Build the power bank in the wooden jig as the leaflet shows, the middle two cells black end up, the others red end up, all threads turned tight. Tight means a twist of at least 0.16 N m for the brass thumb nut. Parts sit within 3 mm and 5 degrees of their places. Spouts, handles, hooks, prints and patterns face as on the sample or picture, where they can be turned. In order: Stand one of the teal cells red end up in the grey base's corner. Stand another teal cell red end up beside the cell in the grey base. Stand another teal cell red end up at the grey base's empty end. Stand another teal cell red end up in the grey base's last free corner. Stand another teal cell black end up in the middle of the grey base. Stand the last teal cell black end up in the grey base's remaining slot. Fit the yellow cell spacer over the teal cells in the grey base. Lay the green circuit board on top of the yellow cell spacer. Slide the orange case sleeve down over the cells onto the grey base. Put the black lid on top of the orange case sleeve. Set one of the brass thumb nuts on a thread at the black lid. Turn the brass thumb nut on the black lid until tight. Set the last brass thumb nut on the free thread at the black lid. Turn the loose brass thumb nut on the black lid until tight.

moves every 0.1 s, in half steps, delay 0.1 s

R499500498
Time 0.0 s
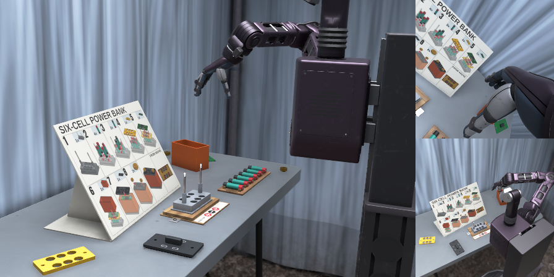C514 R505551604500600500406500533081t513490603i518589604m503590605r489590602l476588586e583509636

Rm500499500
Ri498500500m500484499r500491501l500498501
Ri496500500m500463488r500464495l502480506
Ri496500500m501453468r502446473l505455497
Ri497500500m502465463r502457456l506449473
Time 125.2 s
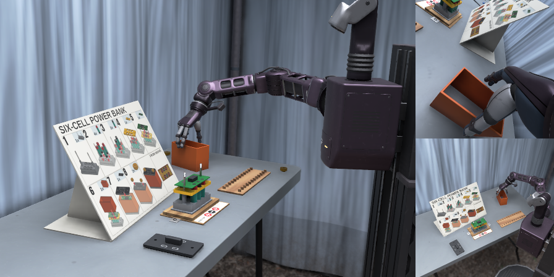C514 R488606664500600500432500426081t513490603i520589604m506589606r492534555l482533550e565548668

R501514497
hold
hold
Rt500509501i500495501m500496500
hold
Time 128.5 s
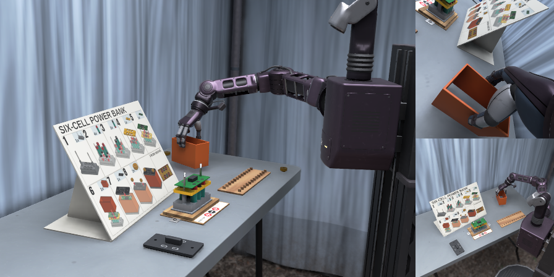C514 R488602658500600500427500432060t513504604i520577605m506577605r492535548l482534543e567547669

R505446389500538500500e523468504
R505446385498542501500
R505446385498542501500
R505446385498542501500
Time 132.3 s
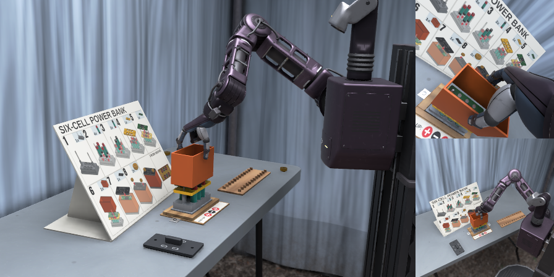C514 R493587563500600500410500545060t513504604i519577605m506577605r492536547l482535543e532507607

R501526497
R501532497
R501538497e486520486
R502540499e486520486
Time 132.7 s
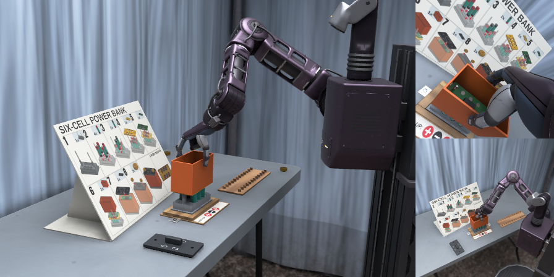C514 R493593563500600500410500544060t513504604i519577605m506577605r492536547l482535543e530510605

R502536499
R502530499
R501524497e486528503
R501522497e486530509
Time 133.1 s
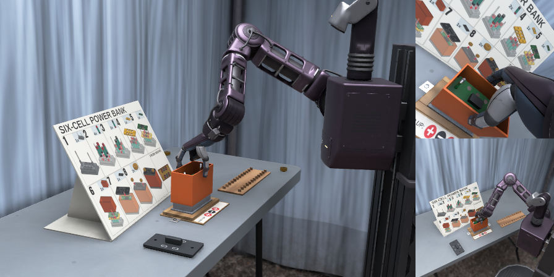C514 R493600563500600500410500544060t513504604i519577605m505577605r492536547l482535543e527514604

R502520499e487530511
R502512499e491518505
hold
hold
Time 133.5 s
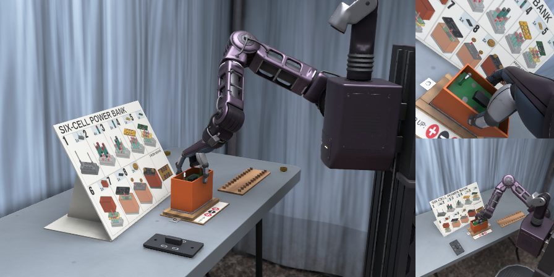C514 R493604563500600500410500544060t513504604i519577605m505577605r492536547l482535543e525518605

hold
Rt500515500i500493501m500493500
Rt500505500i500498500m500498500
R502498499t500499500i500501500m500501500
Rt500497500i500503500m500503500
Rt500495500i500505500m500505500
Rt500487499i500509500m500512500r500500501l500500502
Rt500490499m500508500r500499505l500499503
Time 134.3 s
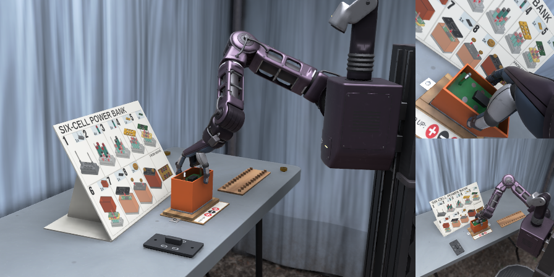C514 R493603563500600500410500544067t513500604i520580605m506580605r492536547l482535543e525518605

Rt500495500m500504500r500500504l500498505
Rr500499503l500499503
R501490497r500500502l500500503
R501472497
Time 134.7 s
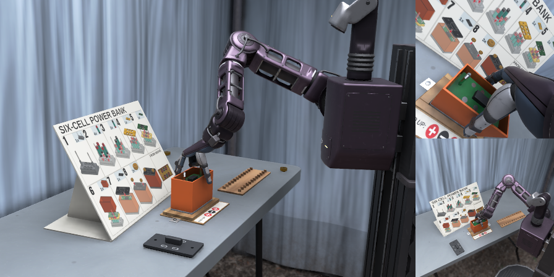C514 R493603563500600500410500544081t513491604i520587605m506588605r492535552l482533547e525518605

R500450496500498500500r500500502
R501434491500496500500l501500501
R498430479500488500500r500499502
R497436465500476500500
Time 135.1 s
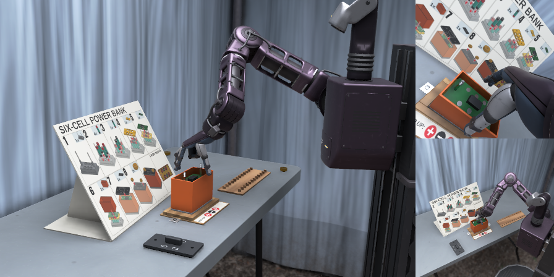C514 R493594562500600500410500543081t513491604i520587605m506588605r492535554l482533549e529512607

R495456453500466500500e512478493
R492476445500460500500e504490488
R491498443500458500500t500514501i500488501m500488500e490514491
R491512443500458500500e478536500
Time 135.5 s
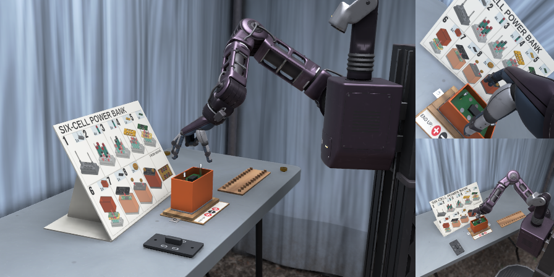C514 R492586554500600500402500522081t513492604i520587605m506587605r492534555l482533549e530510606

R492522445500458500500t500512500i500490500m500488500e475544503
R493526447500458500500t500508499i500492499m500488500e475550501
R493528447498458501500t500511499i500491499m500488500e476552498
R493530447498458501500t500513500i500490500m500488500
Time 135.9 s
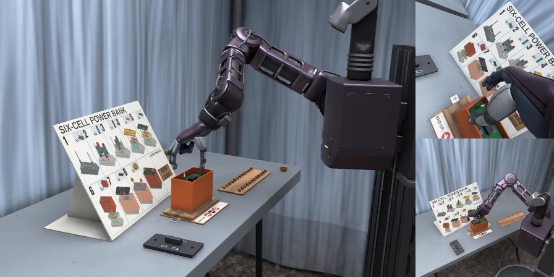C514 R490590544500600501400500494050t513508604i520572606m506570605r492534555l482533549e525519606

R493530449498458501500i500489500m500495500
R493530447500456500500t500503500i500495500m500495500
R493530447500456500500t500503500i500495500m500496500
R493530447499458503500i500498499m500497499
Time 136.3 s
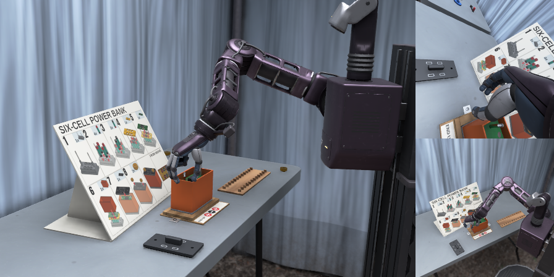C514 R489596535500600500405501470031t513518605i520561605m506562605r492534555l482533549e523524604

R493530449498458501500i500498500m500498500
R495530448500458500500t500504499i500497499m500497499
R493530447500458500500t499500500i500501500m500501500e492526467
R493532447498458501500t500499500i501500500m500501500
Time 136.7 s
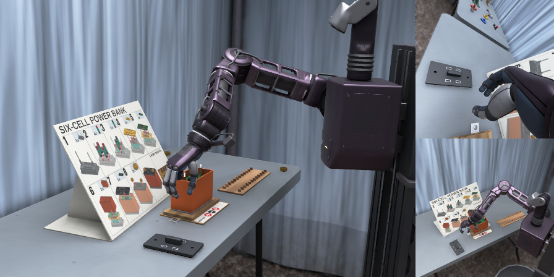C514 R487602524500600500419501442024t513521604i520558605m506558605r492534555l482533549e520532598

R493532447498458501500i500501501
R493532447500458500500e490556469
R493530443501456502500e491574471
R491532443499458503500e493588471
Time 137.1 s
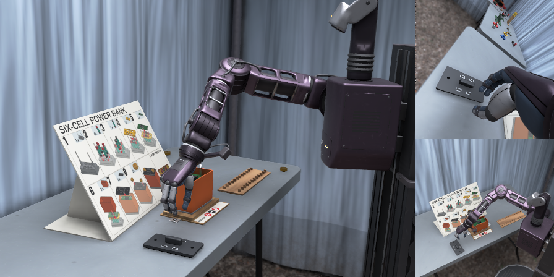C514 R486608515501600500435500424026t513520604i520559606m506559605r492534555l482533549e519538593

R493530447498460501500
R494526455500466500500e504582466
R497518469501476502500
R501510485
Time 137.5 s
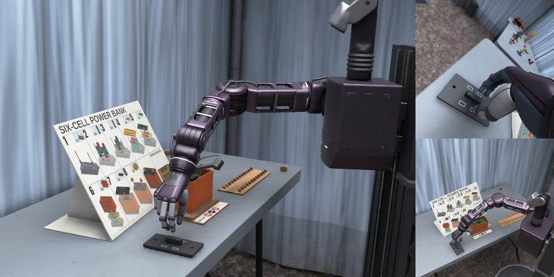C514 R484614504501600500459500409027t513520604i520559606m506559605r492534555l482533549e519557585

R500502496
hold
hold
R502506499
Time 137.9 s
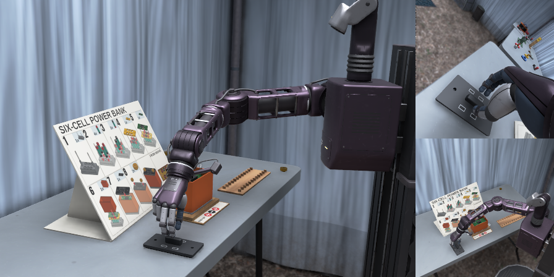C514 R484615503500600500462500408027t513520604i520559606m506559605r492534555l482533549e519557584

R501514497e504520499
R501520497e504528499
R501520497e506532498
R502520499
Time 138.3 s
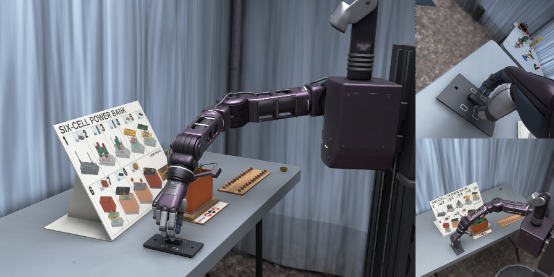C514 R484618503500600500462500408027t513520604i520559606m506559605r492534555l482533549e520562584

R502516499
R502510499
hold
hold
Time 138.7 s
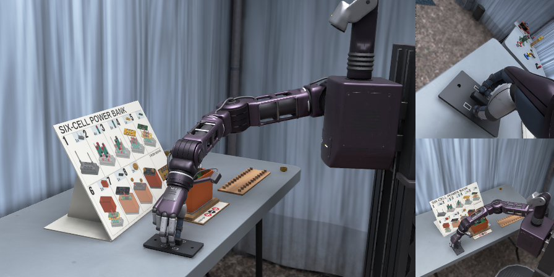C514 R484620503500600500462500408027t513520604i520559606m506559605r492534555l482533549e520564584

Rt500505500i500494500m500495500
hold
R502500499t500505500i500493499m500495500
Rt500504500i500493499m500495500
Rt500504500i500494500m500495500
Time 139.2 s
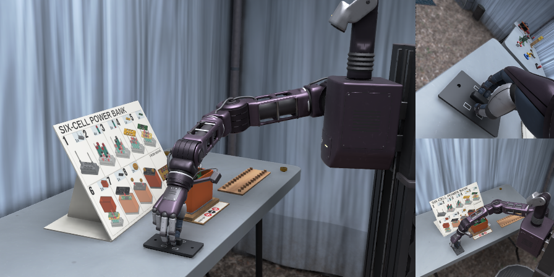C514 R484620503500600500462500408015t513525604i520552605m506554605r492534555l482533549e520564584

Rt500504500m500495500
Rt499500500i500501500m500495500
Rt500499500m500495500
Rt500505499i500496499m500499499
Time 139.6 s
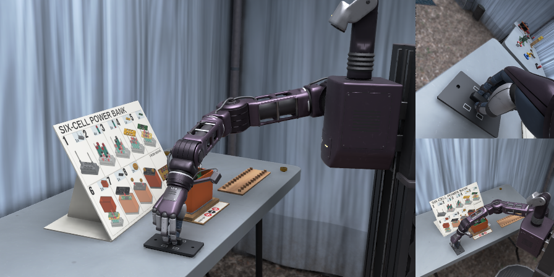C514 R484620503500600500461500408010t513526605i520549606m506549605r492534555l482533549e520564584

Rt501514496i499492498m499497498r500500499l500500499
Rt502520493i498490497m499495496r500500497l500500498
Rt502519493i498491497m499493496
Ri498490496m500492496l500500498
